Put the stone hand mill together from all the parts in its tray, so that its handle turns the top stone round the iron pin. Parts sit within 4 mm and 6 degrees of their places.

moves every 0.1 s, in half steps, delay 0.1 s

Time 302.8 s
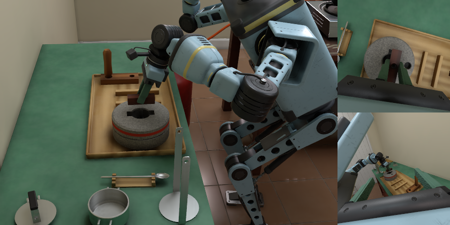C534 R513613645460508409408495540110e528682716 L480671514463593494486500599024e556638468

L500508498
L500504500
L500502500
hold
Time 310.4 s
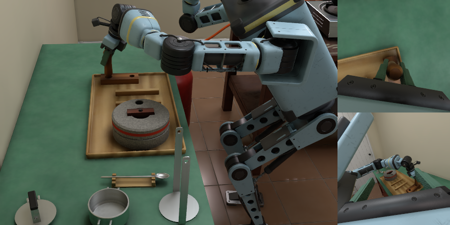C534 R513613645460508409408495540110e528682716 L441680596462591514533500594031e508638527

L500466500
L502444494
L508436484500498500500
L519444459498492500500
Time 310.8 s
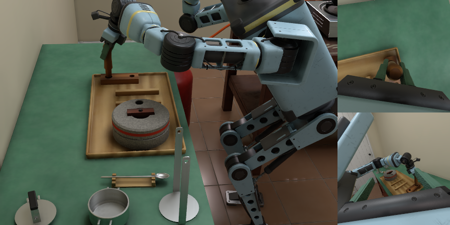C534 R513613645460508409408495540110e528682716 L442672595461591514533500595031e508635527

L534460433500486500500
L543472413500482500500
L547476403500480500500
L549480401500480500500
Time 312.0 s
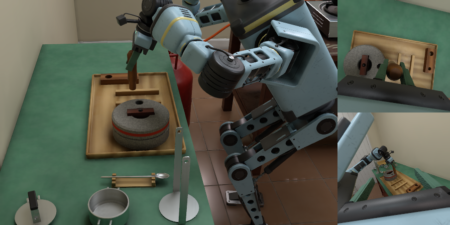C534 R513613645460508409408495540110e528682717 L470655538459591498493499600031e535629482

L525514451498490498500
L513522476500494498500
L504516490
L500508498
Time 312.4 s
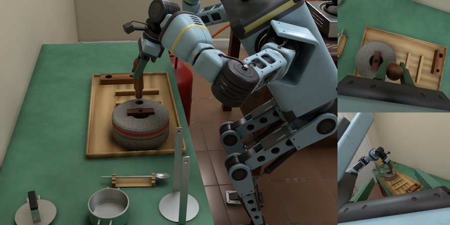C534 R513613645460508409408495540110e528682717 L475657529460591495486500599031e544631475

hold
hold
hold
L500510500
L500520500
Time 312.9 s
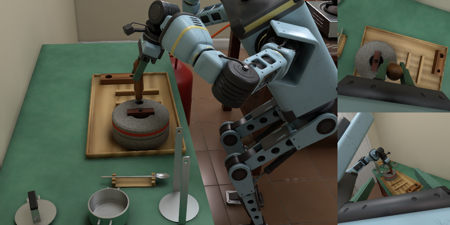C534 R513613645460508409408495540110e528682716 L475658529460591495486500599031e544632475

L500526500e506502496
L500524500
L500526500
L502532500
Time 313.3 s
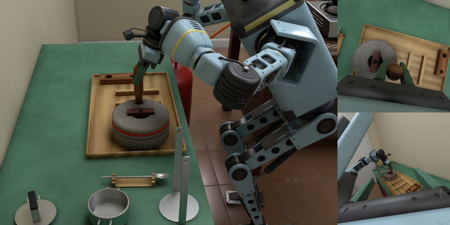C534 R513613645460508409408495540110e529682716 L475663529459591495487500599031e545633474

L500528498
L500520498
L500512500
hold
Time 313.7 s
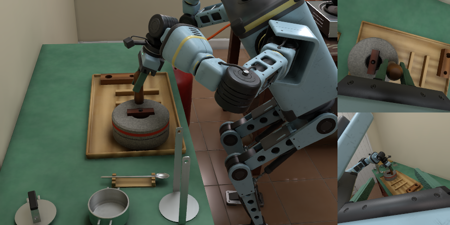C534 R513613645460508409408495540110e529682716 L475669529459591495487499599031e545635474

hold
L500506500498500500534
hold
L500506500500500498500
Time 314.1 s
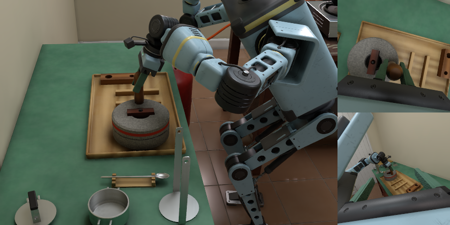C534 R513613645460508409408495540110e529682716 L475669529459591495486500599031e545635474

hold
hold
hold
L502494500
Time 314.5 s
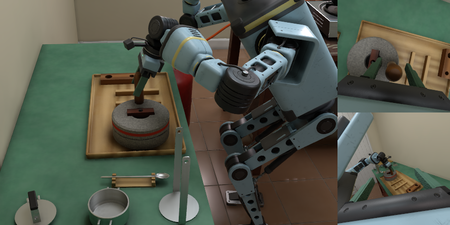C534 R513613645460508409408495540110e529682716 L475669529460591495486500599065e545636474

L510476502
L522454503
L540438505
L554434506
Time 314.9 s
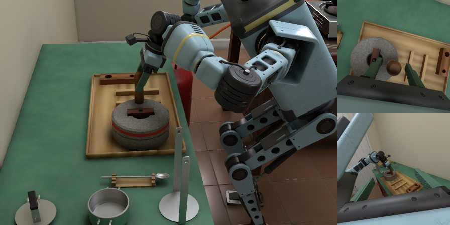C534 R513613645460508409408495540110e529682716 L478664529459591495486500599065e546634474

L566438508
L570448510
L558462508e518478495
L540476505
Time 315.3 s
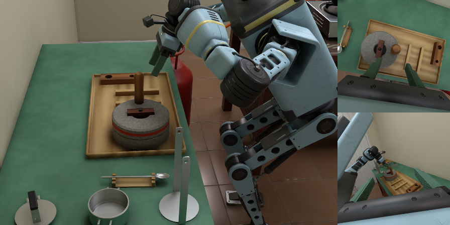C534 R513613645460508409408495540110e529682716 L491651531459591495486500599065e550629472

L520488501
L506496500500500500500
L500500500
hold
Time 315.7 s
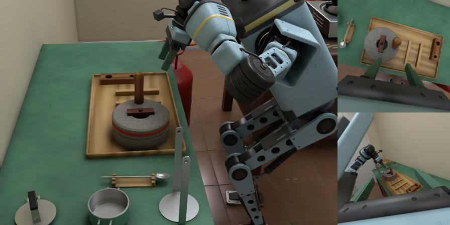C534 R513613645460508409408495540110e529682716 L496648531459591495486500599065e552627471

hold
hold
hold
hold
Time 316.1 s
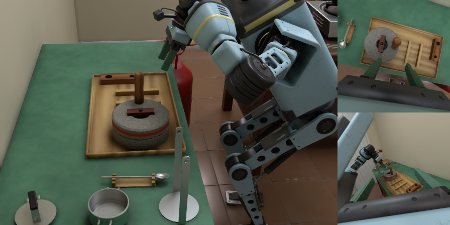C534 R513613645460508409408495540110e529682716 L496648531459591495486500599065e552627471

hold
hold
hold
hold
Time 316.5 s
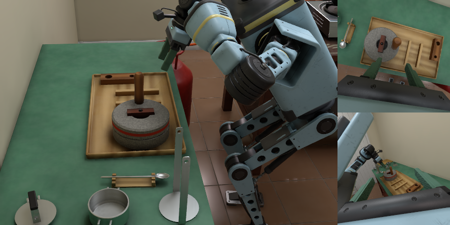C534 R513613645460508409408495540110e529682716 L496648531459591495486500599065e552627471

done
